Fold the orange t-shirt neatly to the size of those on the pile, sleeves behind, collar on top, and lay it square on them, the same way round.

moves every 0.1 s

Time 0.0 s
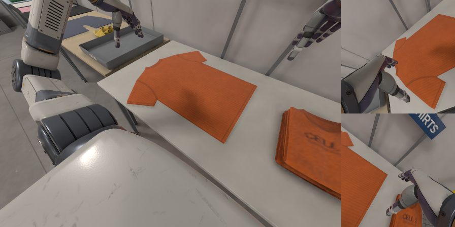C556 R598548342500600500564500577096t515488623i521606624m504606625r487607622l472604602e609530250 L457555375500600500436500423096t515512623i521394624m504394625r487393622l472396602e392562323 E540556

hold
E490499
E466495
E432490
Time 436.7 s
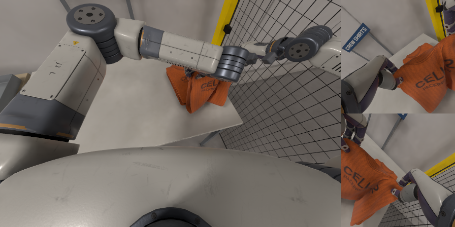C564 R573594357489598518452479585001t525540623i516559626m504554625r488549622l473551609e637546260 L527594342493598520529521407005t516462624i516441626m504443627r487450623l472450609e456543322 E500563

R502504501499501499500 L499504501499500499500
R501502501 L498502501
hold
hold
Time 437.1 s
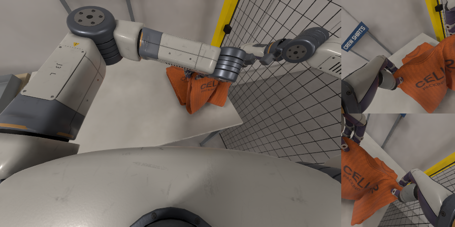C564 R573596357490598517452480586001t525540623i516559626m504554625r488549622l473551609e636546260 L527595342494598519529520407005t516462624i516441626m504443627r487450623l472450609e455544322 E500563

hold
hold
hold
L499500500
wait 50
R500501503 L498502502
R498503505 L498504504
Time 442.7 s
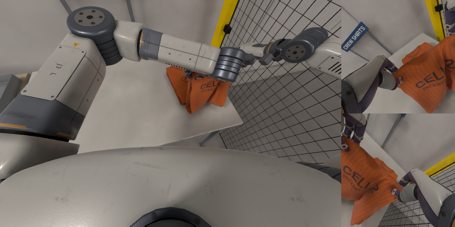C563 R573596357490598517452480586001t526541623i516559626m504554625r488549622l473551609e636546261 L526596343494598519529520407005t516462624i516441626m504443627r487450623l472450609e455544322 E500563

R497504506 L497506506499499501500
R497505507499500499500 L496506507
R497506508 L496506508499499500500
R496506509 L496507508
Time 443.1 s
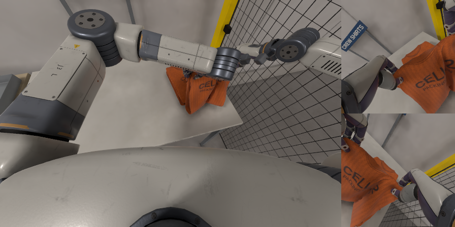C563 R571598360491598516452481586001t526541623i516559626m504554625r488549622l473551609e635545264 L526598346494598518530519407005t516462624i516441626m504443627r487450623l472450609e454546322 E500563

R495506509500501499500 L496507509499500500500
R495507510 L496507511499500500500
R495507511499501499500 L495507512
R495507512 L495507512499500500500
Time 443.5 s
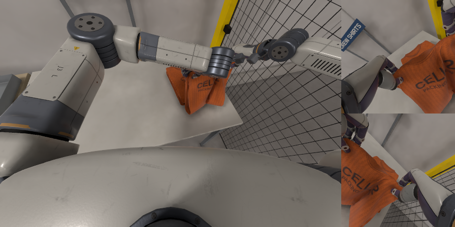C563 R569601364492598516452482586001t525541623i516559626m504554625r488549622l473551609e633545269 L524601350494598517530518406005t516462624i516441626m504443627r487450623l472450609e452547322 E500563

R495506513499500500500 L495507513
R495506514499500500500 L495507514499499499500
R495505514499500499500 L494506514499499499500
R495506514499500499500e492496515 L494506515
